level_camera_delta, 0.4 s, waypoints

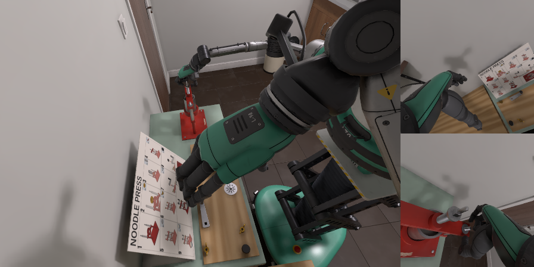R -121 629 881, 3 98 21, -98 -1 22, 22, tips 17 22 107, 16 74 107, 6 44 71, -10 40 62, -21 39 57. L 16 276 156, 0 100 0, 99 0 17, 96, tips 15 12 123, 21 -106 124, 4 -106 125, -13 -107 122, -28 -104 102. Base. Camera 837, -7 75 65, 100 9 0

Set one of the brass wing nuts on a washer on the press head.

R500469499500500500499t500500500i500498500m500499503r500500504l500500502 L500500500 B500500500
